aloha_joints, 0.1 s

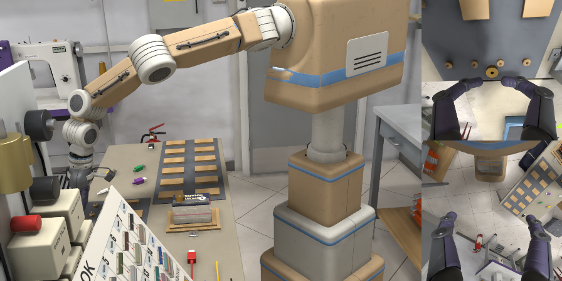R joints 149 -16 -129 51 63 106 -157, 284 30 528, 0 0 -100, 0 100 0, 126, tips 0 -74 146, 0 74 147. L joints 65 84 -109 52 -42 18 35, 206 763 30, 10 14 -99, -82 57 0, 29, tips 0 23 130, 0 -22 131. Torso joints 612. Base. Camera -804 1058 623, 75 -55 -38, -61 -79 -6
[1.129, 1.461, -1.898, 0.901, -0.739, 0.309, 0.607, 0.23, 0.000, 0.023, 0.130, 0.000, -0.022, 0.131, 2.608, -0.279, -2.252, 0.890, 1.101, 1.852, -2.733, 1.00, 0.000, -0.074, 0.146, 0.000, 0.074, 0.147, 0.612, 0.000, 0.000, 0.000]

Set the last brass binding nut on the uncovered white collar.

[1.089, 1.444, -1.903, 0.885, -0.694, 0.327, 0.637, 0.24, 0.000, 0.023, 0.130, 0.000, -0.022, 0.131, 2.608, -0.279, -2.252, 0.890, 1.101, 1.852, -2.733, 1.00, 0.000, -0.074, 0.146, 0.000, 0.074, 0.147, 0.612, 0.000, 0.000, 0.000]
